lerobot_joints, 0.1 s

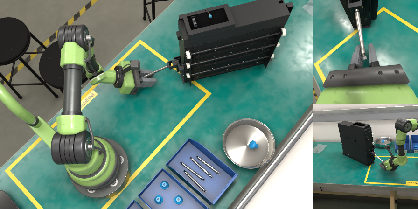R joints -43 72 114 -123 71 -16, 310 82 38, 69 -52 -51, -59 -81 4, 17. Camera 40 -310 974, 22 31 -93, 67 -73 -9
{"j1.pos": -42.9, "j2.pos": 72.1, "j3.pos": 113.7, "j4.pos": -122.9, "j5.pos": 71.1, "j6.pos": -15.6, "grip.pos": 18}

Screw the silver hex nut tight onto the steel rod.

{"j1.pos": -44.6, "j2.pos": 67.7, "j3.pos": 118.0, "j4.pos": -121.3, "j5.pos": 71.1, "j6.pos": -15.6, "grip.pos": 18}
